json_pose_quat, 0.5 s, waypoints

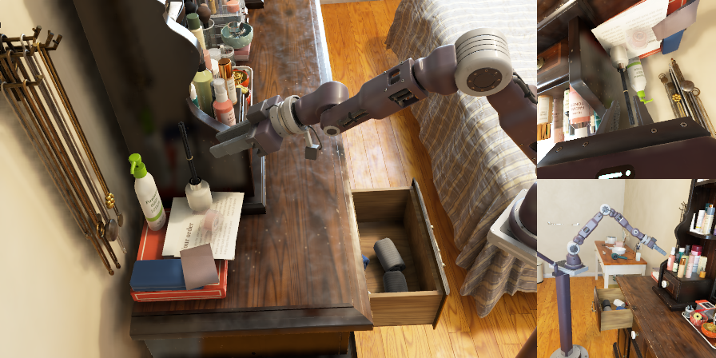R 647 339 472, 73 45 -52, -52 85 0, 30. Camera 35 766 1146, 51 -46 -73, -71 -70 -7
{"arm": {"position": [0.647, 0.339, 0.472], "rotation": [0.473, -0.235, 0.838, 0.136], "gripper": 0.030}}

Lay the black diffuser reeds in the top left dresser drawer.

{"arm": {"position": [0.714, 0.380, 0.466], "rotation": [0.477, -0.225, 0.840, 0.128]}}
